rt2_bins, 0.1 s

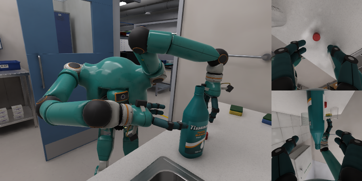R 466 233 1081, -39 90 -21, -92 -40 0, 101, tips 0 -60 145, 12 59 147, -12 58 147. L 322 425 1026, 0 0 -100, 100 -4 0, 59, tips 0 39 146, 12 -37 146, -12 -37 146. Camera 905 120 1299, -96 0 -29, -1 100 2

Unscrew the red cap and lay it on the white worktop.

0 131 119 133 128 128 128 48 128 128 128 128 128 128 128 128 128 128 128 137 128 128 128 134 128 128 128 128 128 128 128 128 128
